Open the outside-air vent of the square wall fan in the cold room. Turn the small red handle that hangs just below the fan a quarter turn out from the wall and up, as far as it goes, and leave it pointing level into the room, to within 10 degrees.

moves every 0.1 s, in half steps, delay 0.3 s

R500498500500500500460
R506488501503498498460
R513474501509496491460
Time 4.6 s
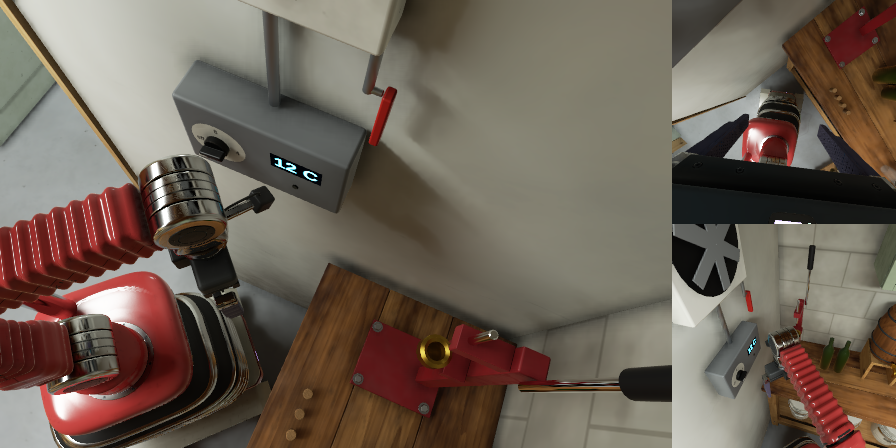C568 R470674295500600500538500407128

R524454503516492484500
R534436503521488478460
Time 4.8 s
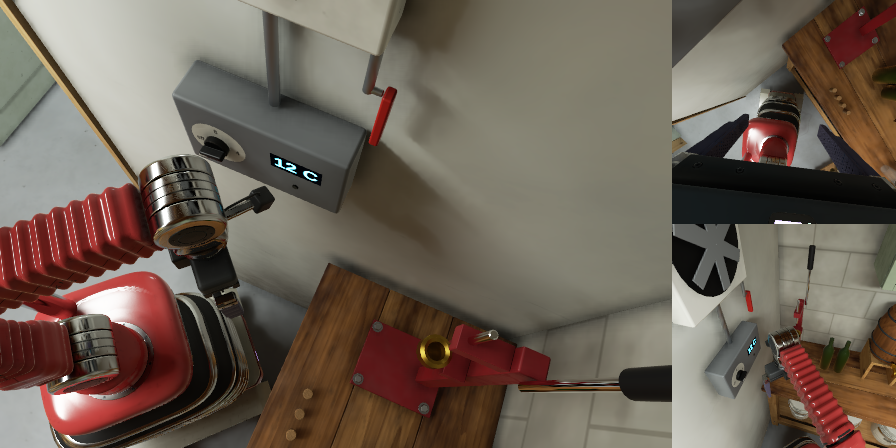C568 R471673295501600501538501408128

R539428507524486476460
R541428506526486474460
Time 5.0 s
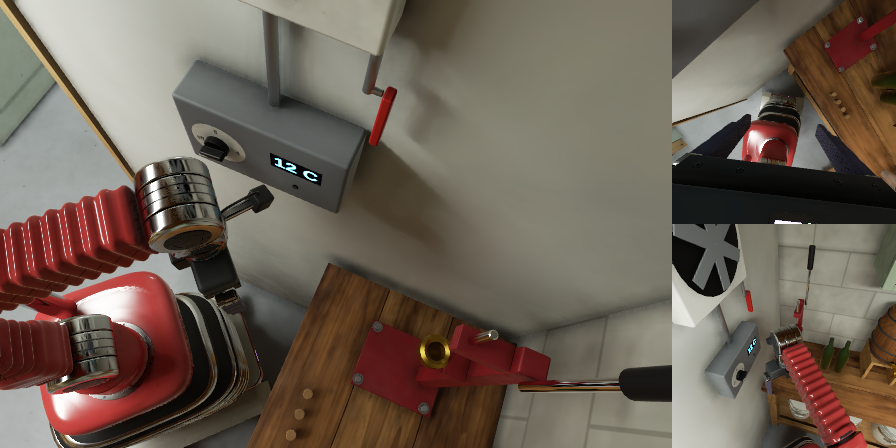C568 R473669296506600506541503409111

R541430506525486473467
R541430506526486472500
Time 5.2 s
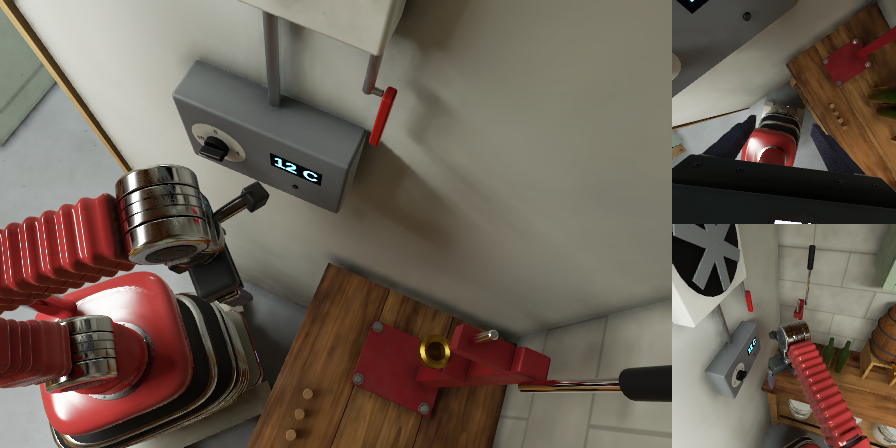C568 R477662296514598515546507411093

R539434504528488473500
R539436504528488473500
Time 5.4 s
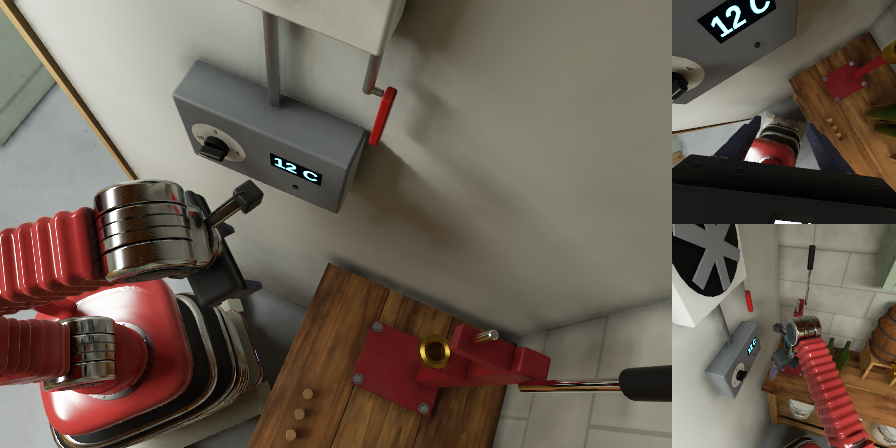C568 R481655297521594525551511415075

R541438506525486473500
R538440505525486473500
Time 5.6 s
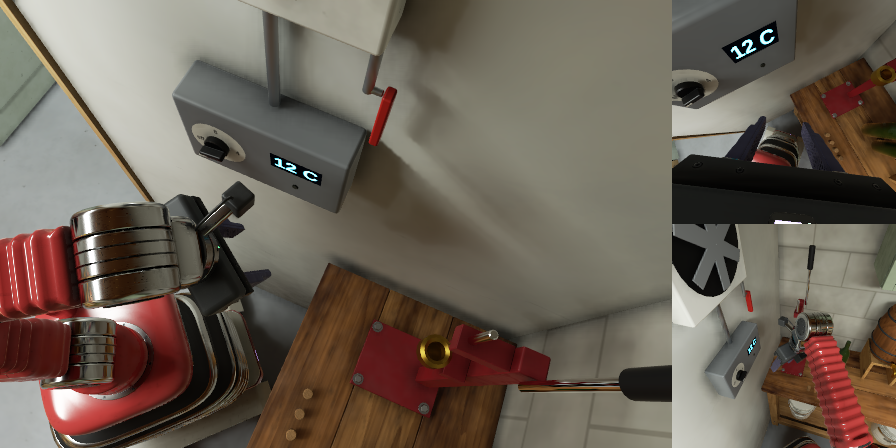C568 R485648297529589535556514419060

R538442505526486474500
R537442504528486473500
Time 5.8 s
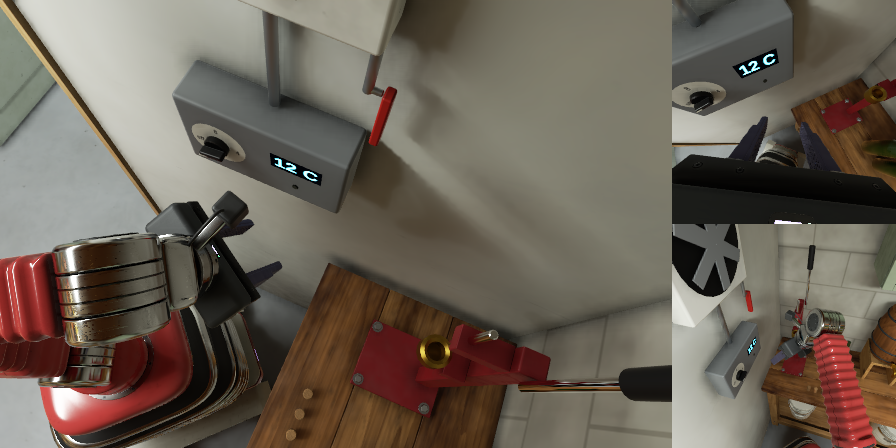C568 R489642298535582544562515423060

R537446504528486473500
R537448504528488473500
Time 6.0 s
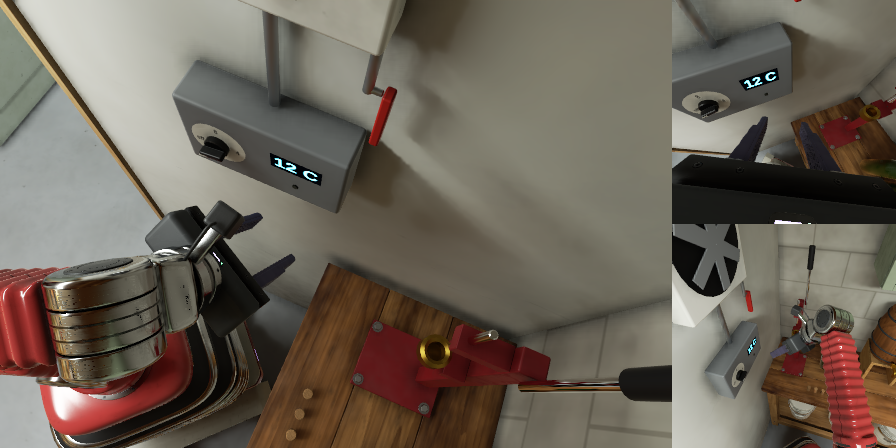C568 R493636299540575553567516428060

R537450504526488474500
R535454505526486474500
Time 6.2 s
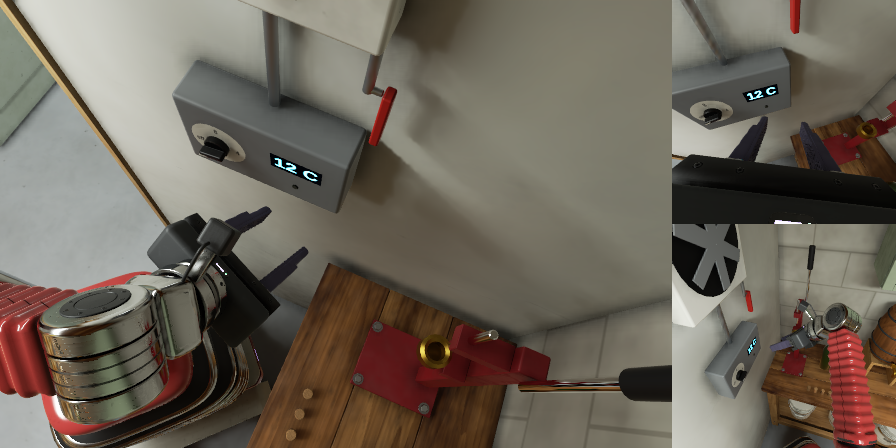C568 R496631299543565562572516433060

R534456503528486473500
R534458503528486473500
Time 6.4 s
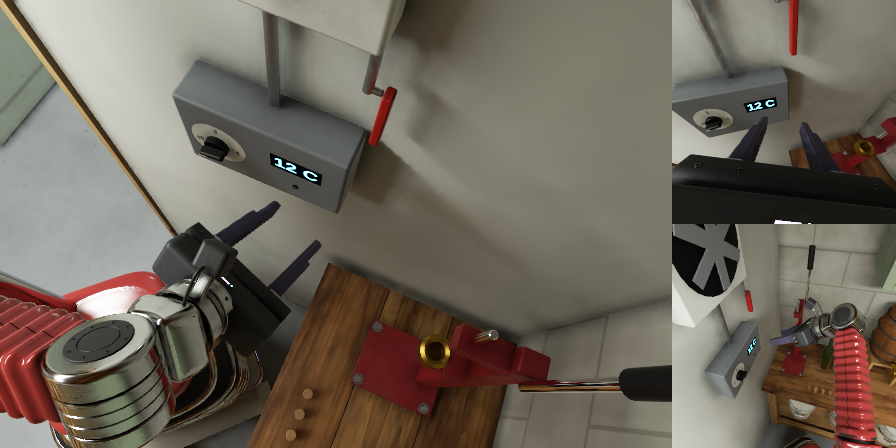C568 R500625299546555570577516438060

R533460501526488474500
R533462501526486474500
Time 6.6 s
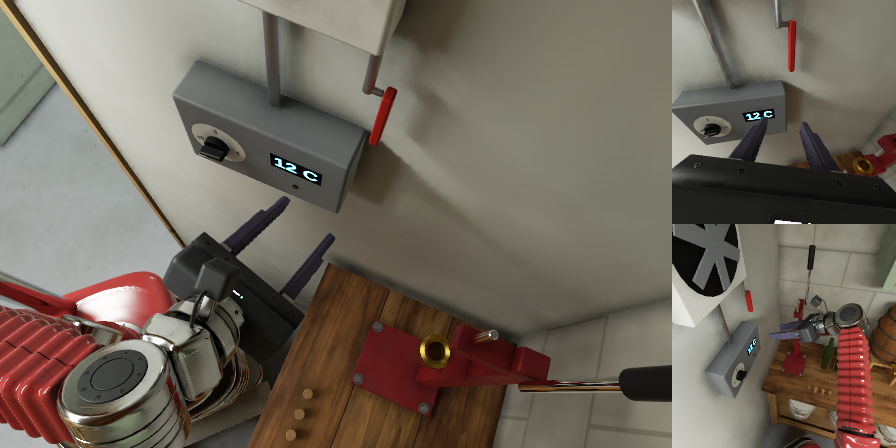C568 R504621300546544577581514443060

R533464501528486473500
R533468501528486473500
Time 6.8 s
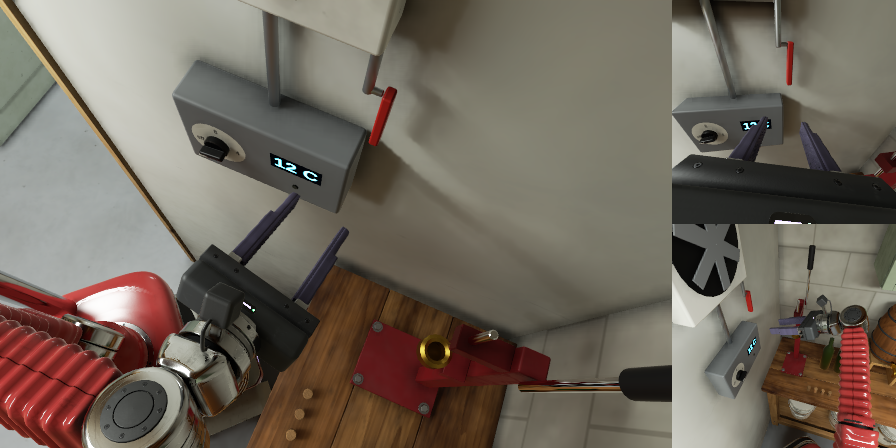C568 R507617300546532583585511449060

R526472502524488476500
R522478499519490482500
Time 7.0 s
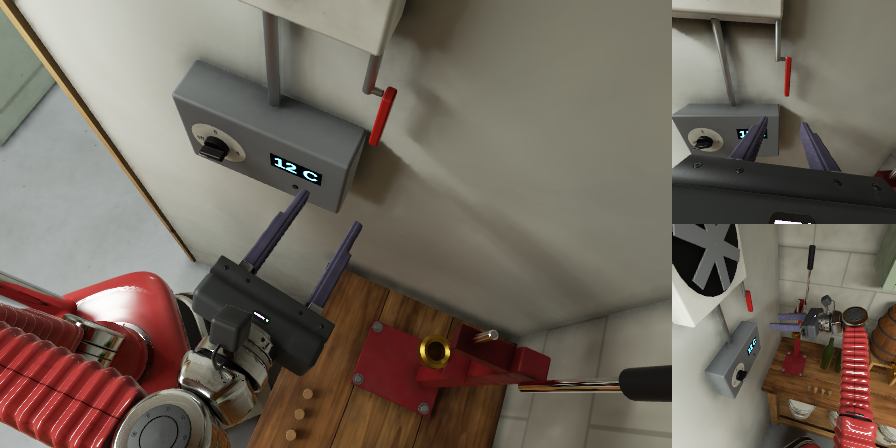C568 R511613300544520588589507454060

R513484498514494488500
R507492500507498493500
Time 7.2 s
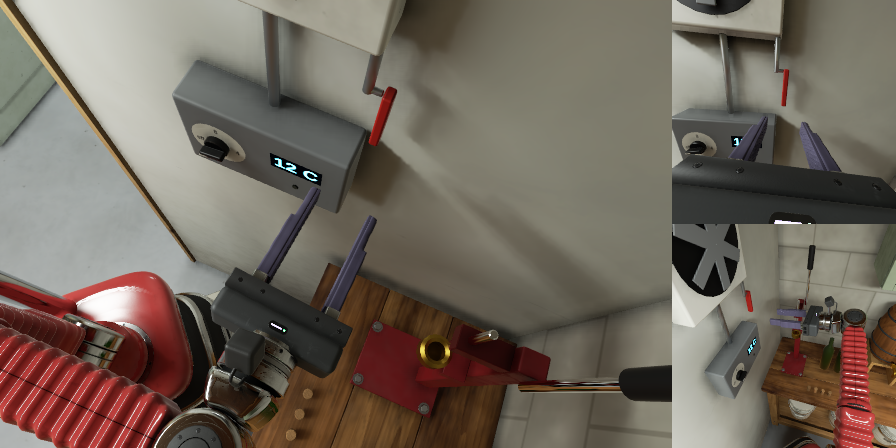C568 R514611300541508591591503459060

hold
R500498500502500499500
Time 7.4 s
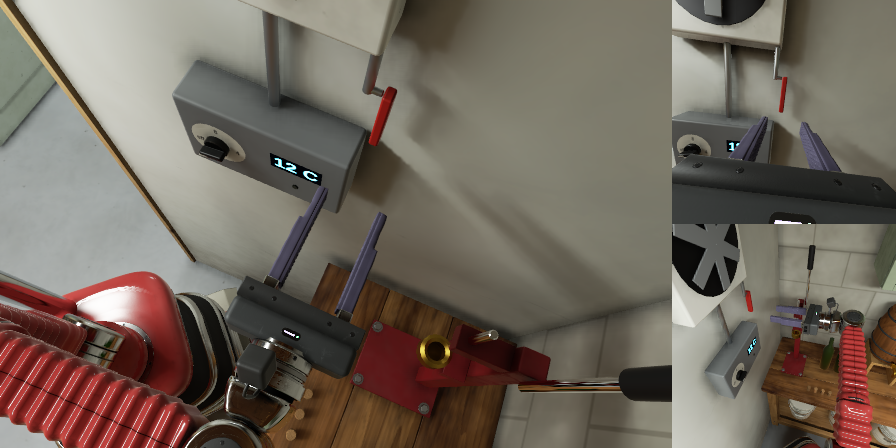C568 R515609300539502592592501461060

hold
R500498500
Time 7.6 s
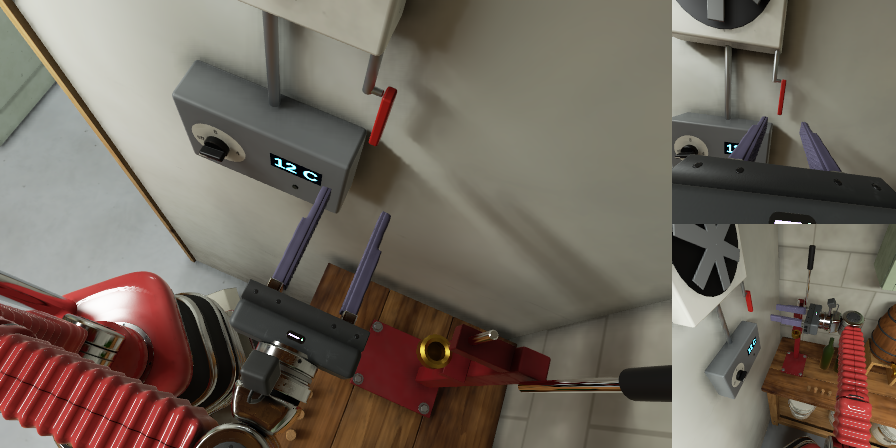C568 R516609300539500592592500461060

hold
hold
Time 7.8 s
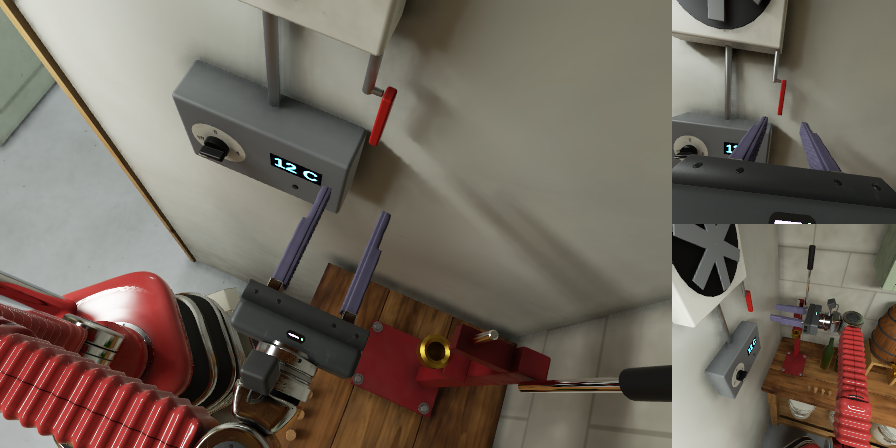C568 R516609300539500592592500461060

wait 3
R500496500
hold
R500496500
hold
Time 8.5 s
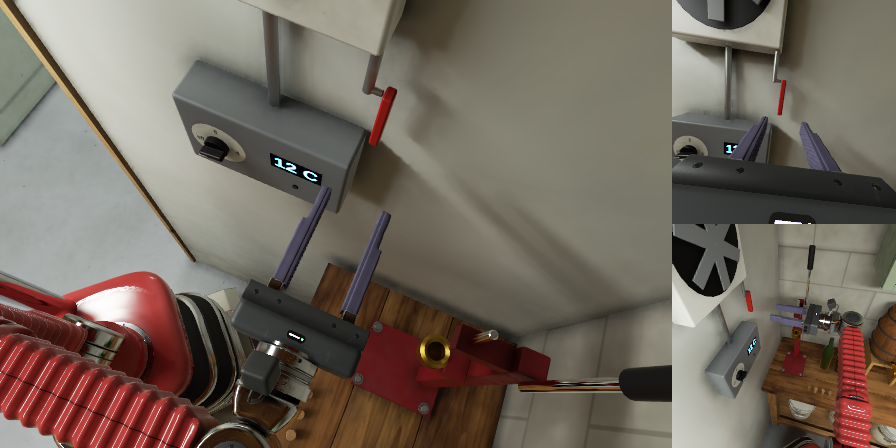C568 R516609300539500592592500461060

hold
R505498521500498500466
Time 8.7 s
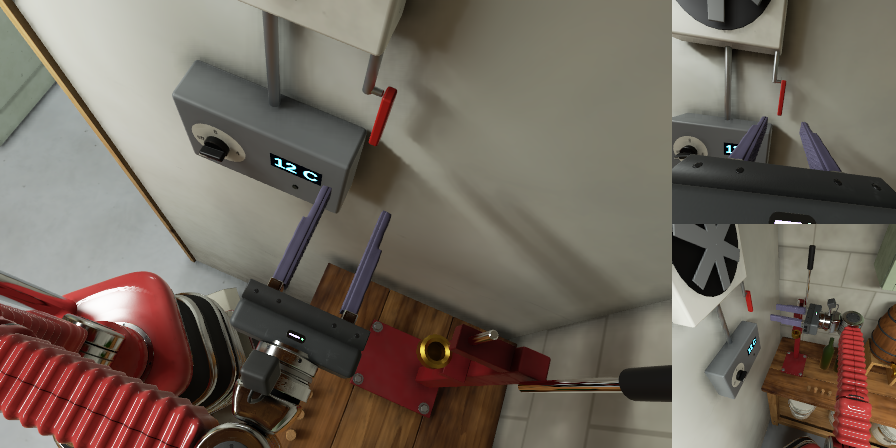C568 R516609300539500592592500461060

R513500547
R522500577
R527500594498500501500
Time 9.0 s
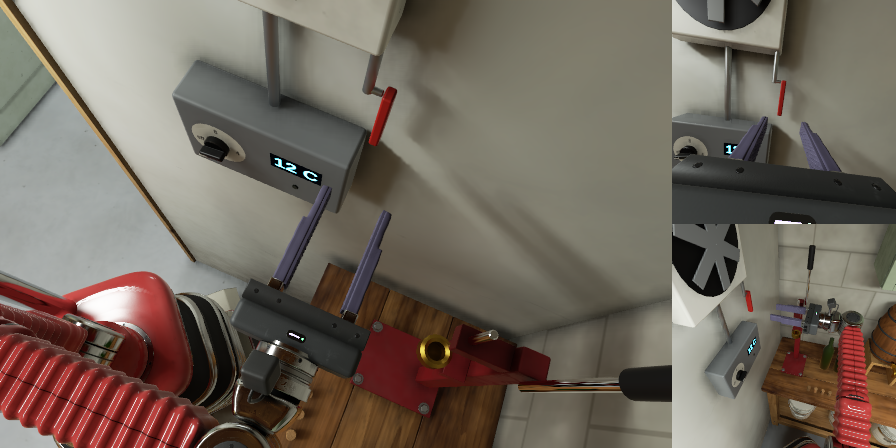C568 R516609302538500592592500462060

R526502592
R521502575
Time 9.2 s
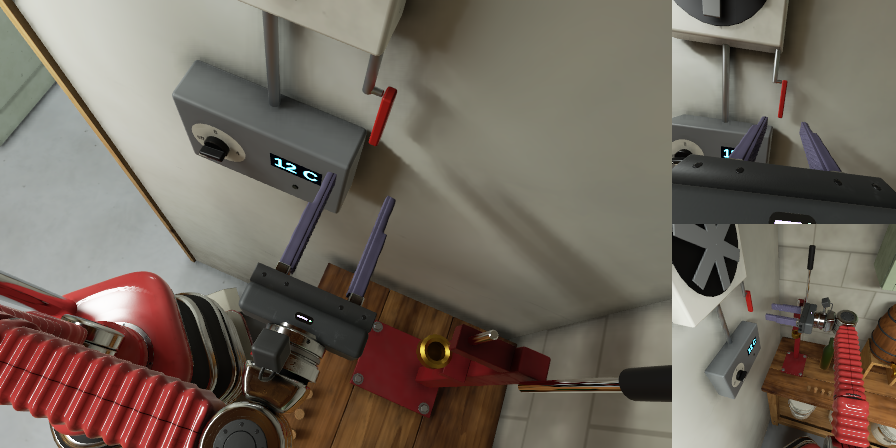C568 R518609309538500593593500462054

R514498551500498500500
R509498530500498500473
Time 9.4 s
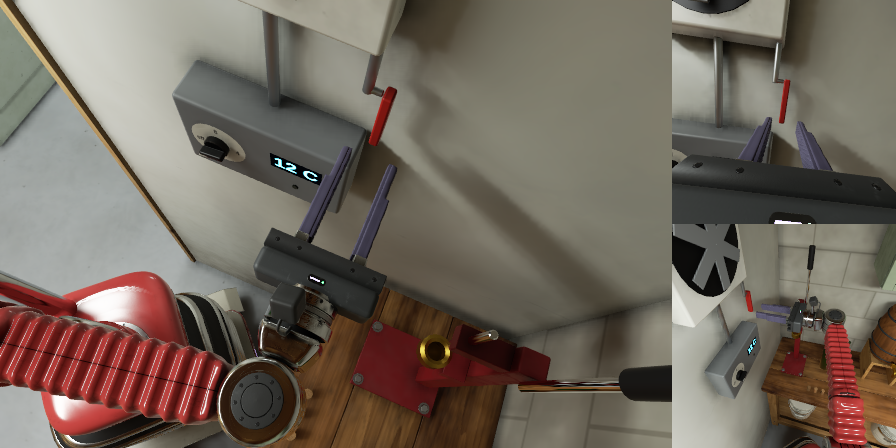C568 R521609319537501593593500463036

R505498514
R500498507
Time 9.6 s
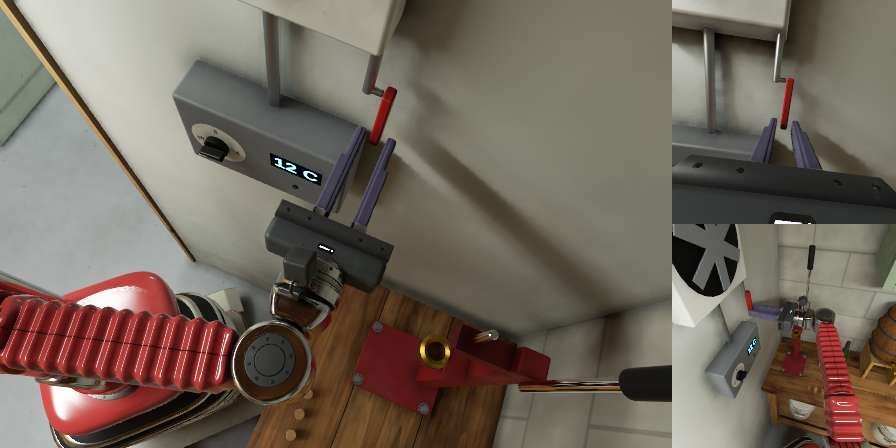C568 R523609325537500593593500463026

hold
hold
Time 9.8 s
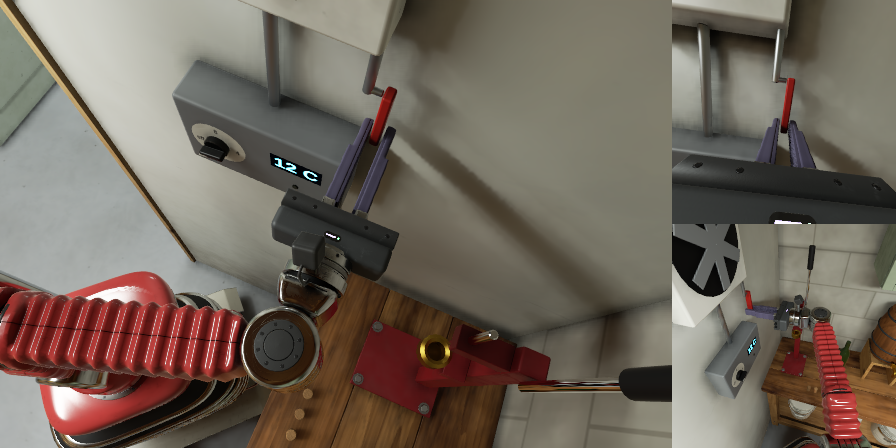C568 R524609326537501593593500463012

R497498495
R491496484
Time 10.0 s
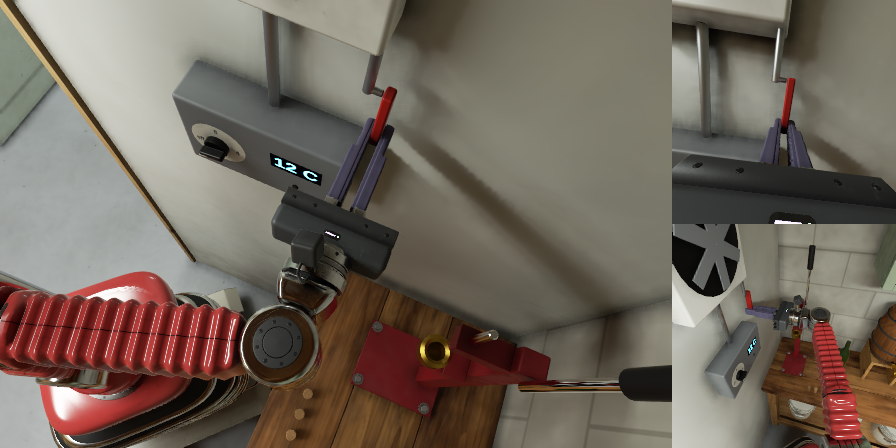C568 R524609326538501593593500462011

R484492467
R478484452
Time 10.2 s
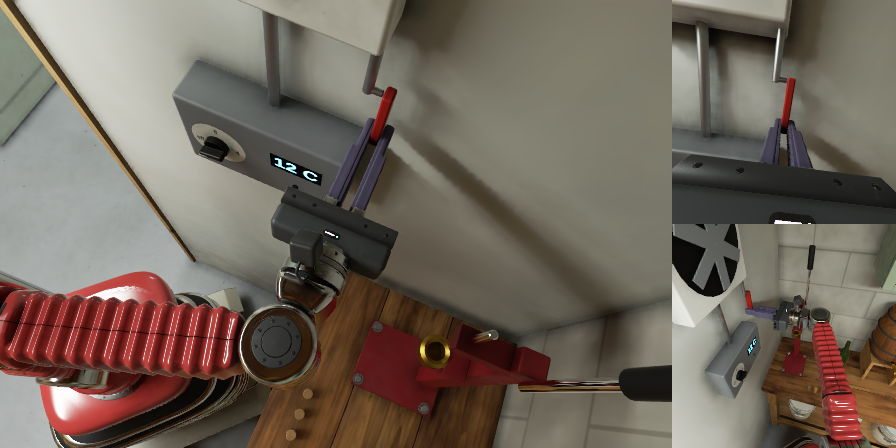C568 R524609326538501593593500462011

R475472444
R476462441
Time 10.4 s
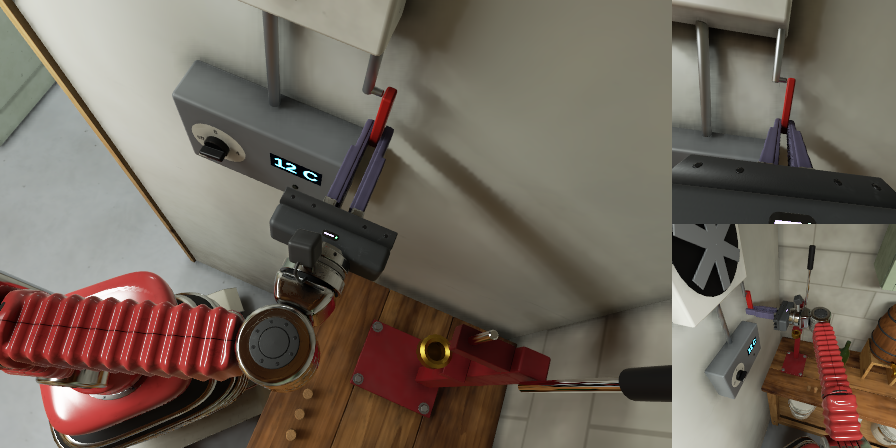C568 R523609324538502592592499462011

R478450445
R480442451
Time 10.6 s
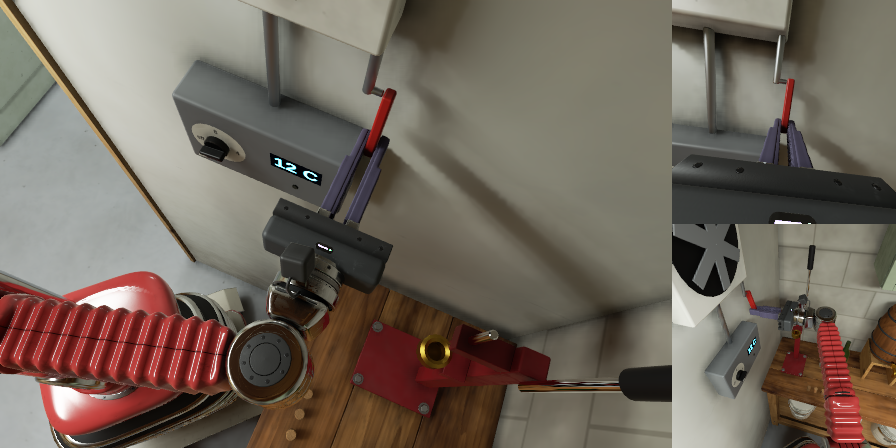C568 R521608319538503592593499462012

R486436459
R490436468
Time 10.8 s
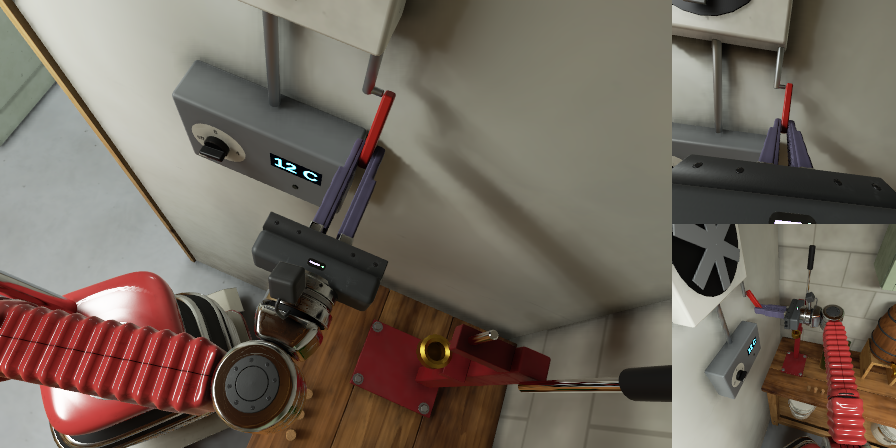C568 R519604314538504592593500462012

R494436477
R497442485
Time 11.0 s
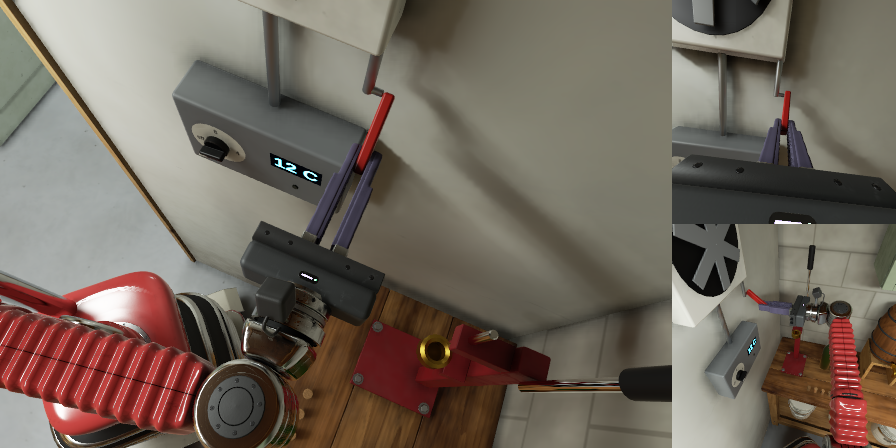C568 R517599311538504592592500462012

R499450491
R501458494
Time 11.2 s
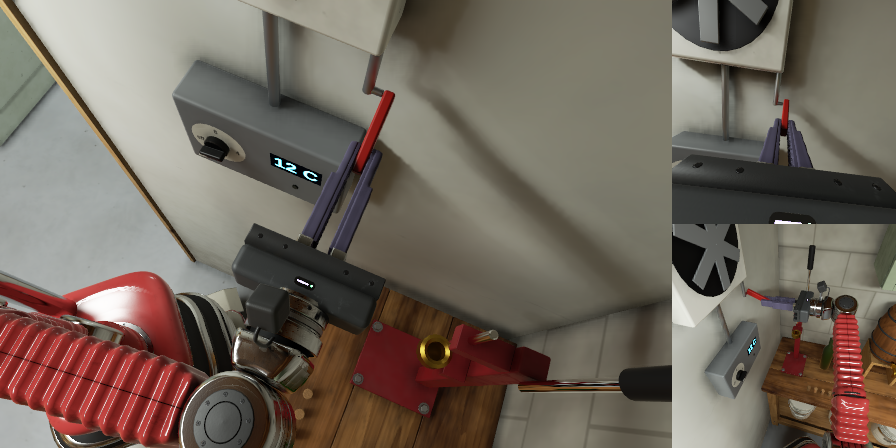C568 R516594309538504592592499462012

R502468496
R502476496
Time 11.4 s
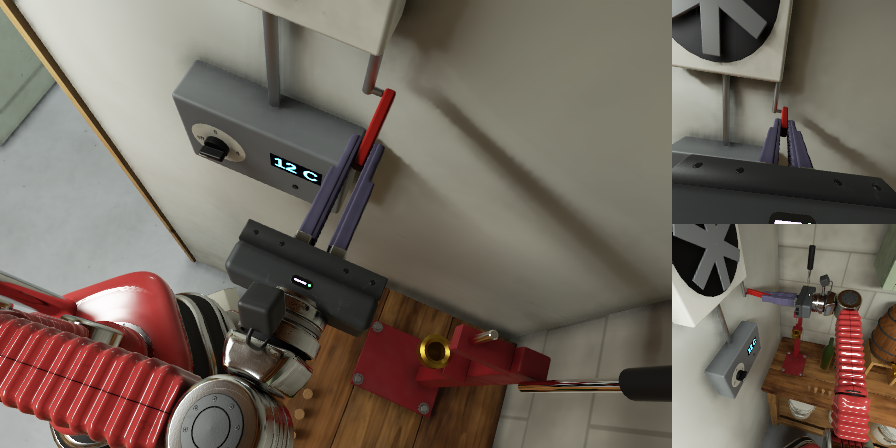C568 R516590308538504592592500462012

hold
hold
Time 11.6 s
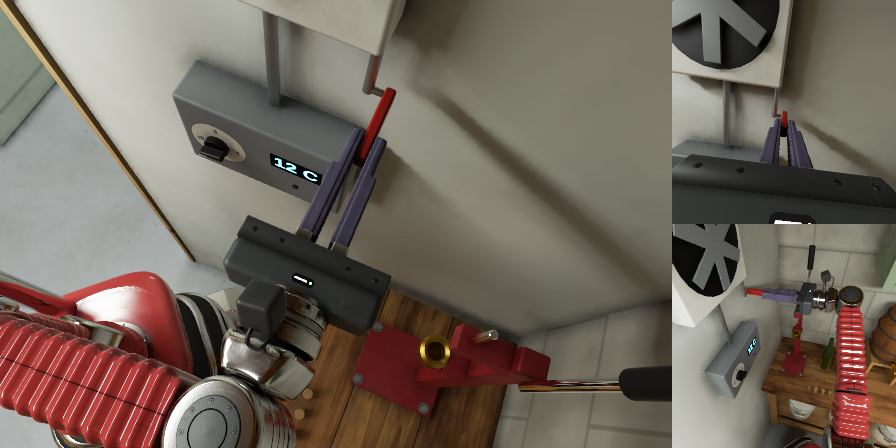C568 R516588308538504593593500462011

R500484497508498497540
R499490498508498497540
R498492497506498498540
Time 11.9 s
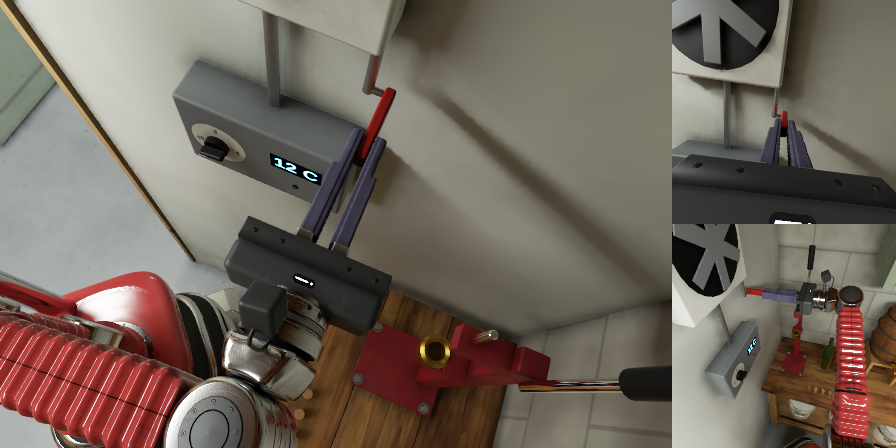C568 R516588308538504593593500462011

R499492496506498498540
R497492492506498498540
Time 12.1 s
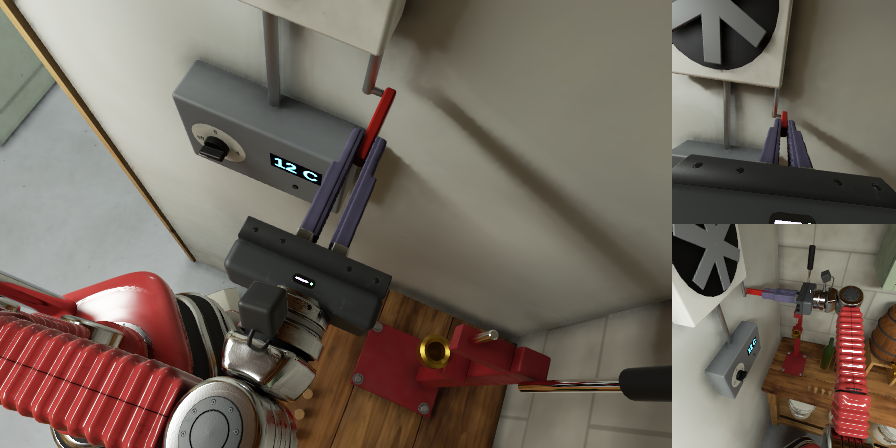C568 R516588308538503593593500462011

R495492486506498498540
R488496472504498499540
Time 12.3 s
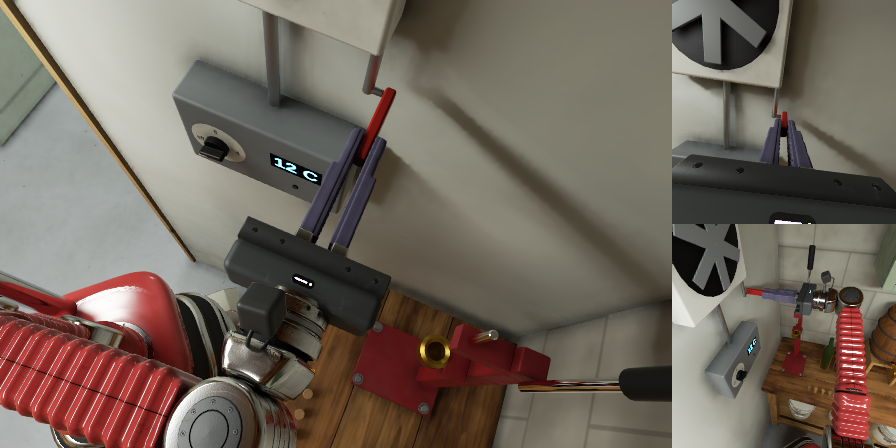C568 R516588308538503593593500462011

R481496455503498500532
R471496427
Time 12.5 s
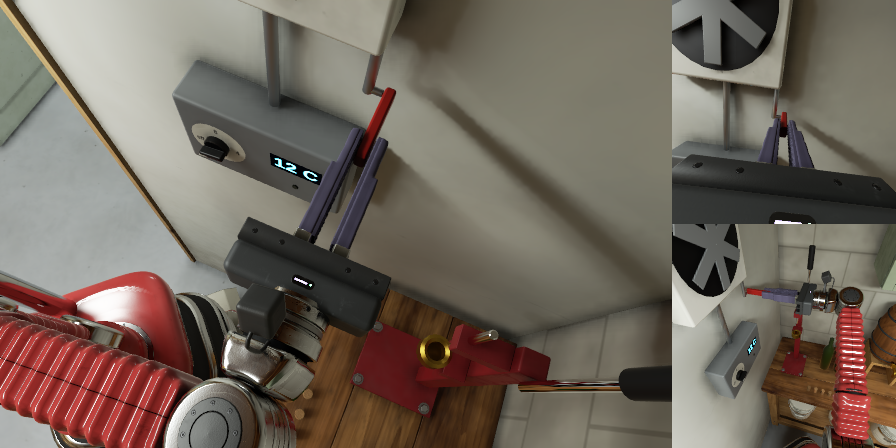C568 R516588307538501593593500462023

R464498408500500500500
R459498397
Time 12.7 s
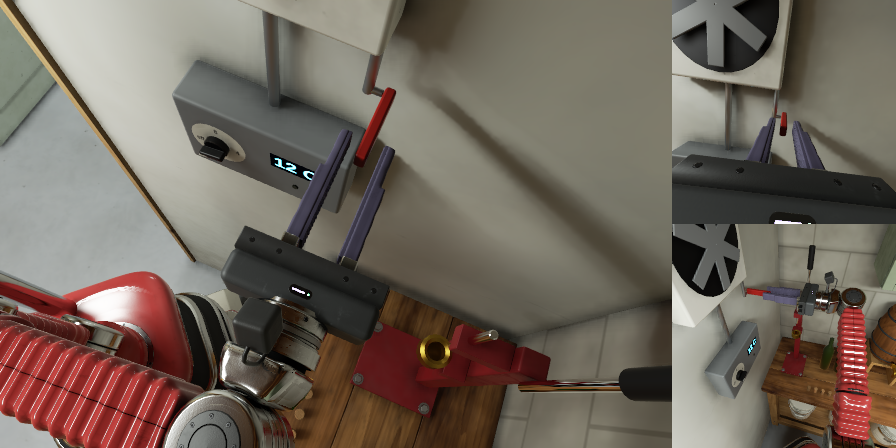C568 R514588304537500593593500463041

R460496401
R468496420
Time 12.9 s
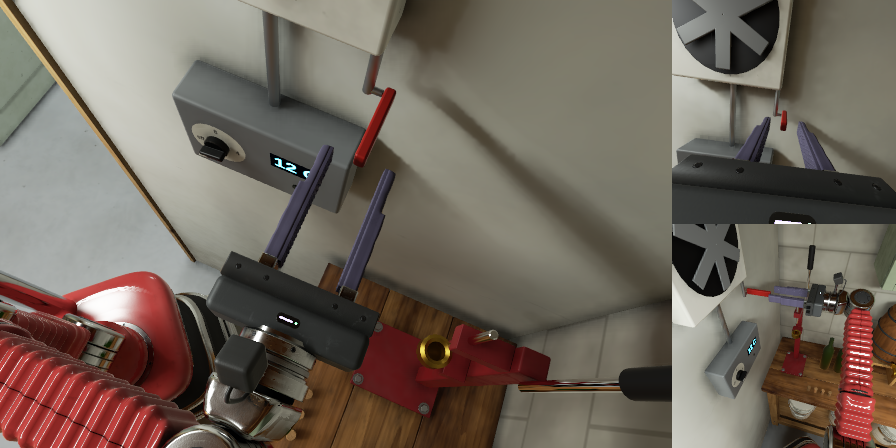C568 R511588296537500593593500463059

R475498444
R486498470
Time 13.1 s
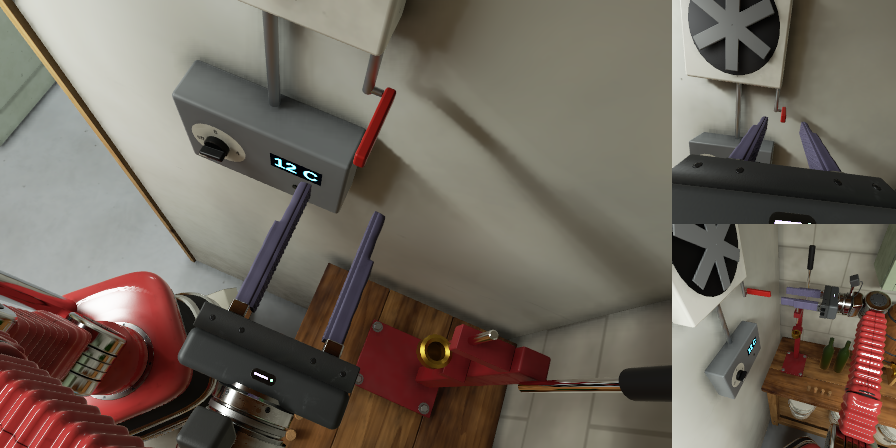C568 R507588286537500593593500463059

hold
hold
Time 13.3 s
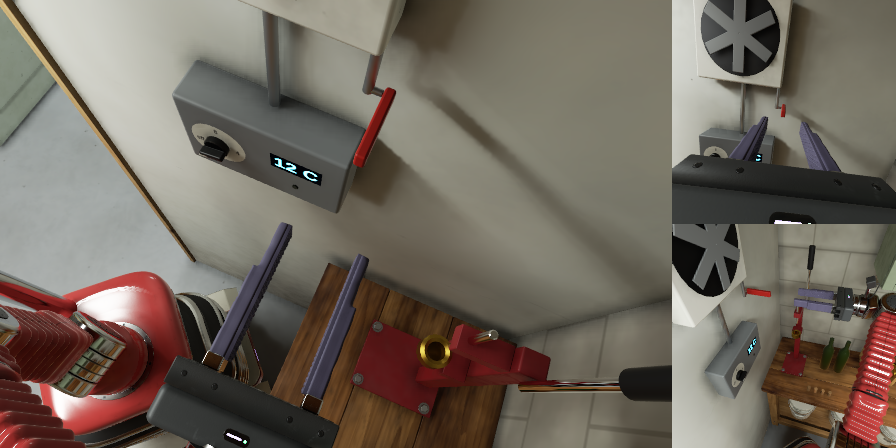C568 R504587278537500593593500463059

hold
R500498500
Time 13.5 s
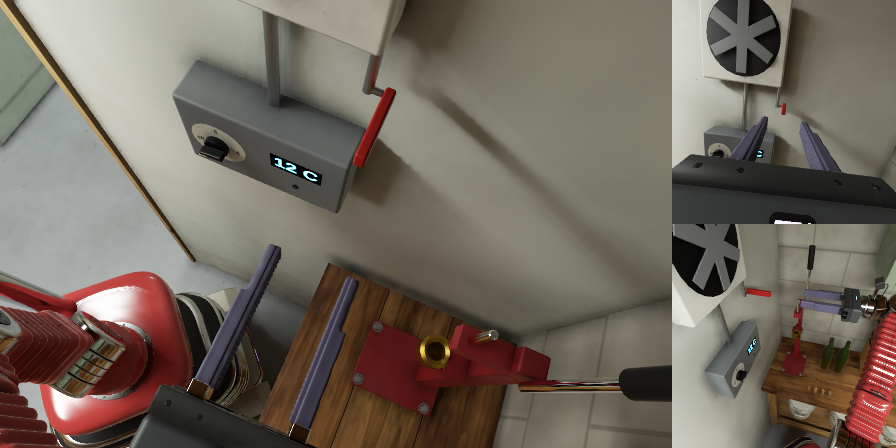C568 R503587276537500593593500463059

hold
hold
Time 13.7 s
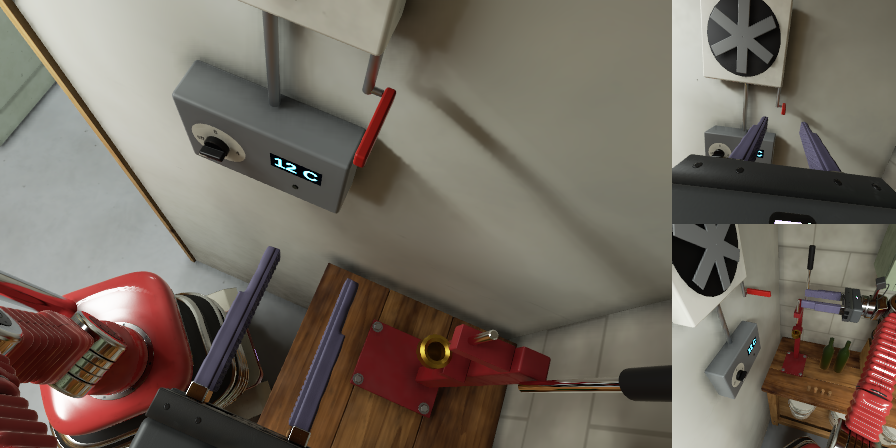C568 R503587276537500593593500463059

hold
hold
